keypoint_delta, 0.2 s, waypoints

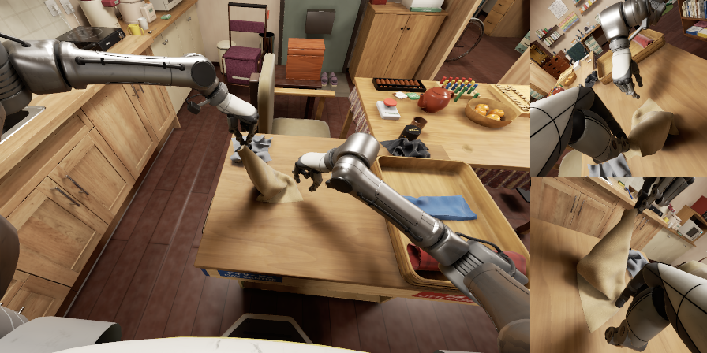R 129 560 424, 0 100 0, -72 0 69, 20, tips 14 26 134, 16 77 136, 6 47 80, -11 44 71. L -61 445 503, 0 100 0, -100 0 0, 0, tips 17 -41 134, 18 -56 135, 7 -48 68, -11 -47 60. Base. Camera 637, 0 78 63, 100 0 0

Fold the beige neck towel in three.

R483522505503501503490499503t500500499i499501500m500500500r500500500 L500500499496500502505500502t505462480i508536478m500500500r500500500 B500500500
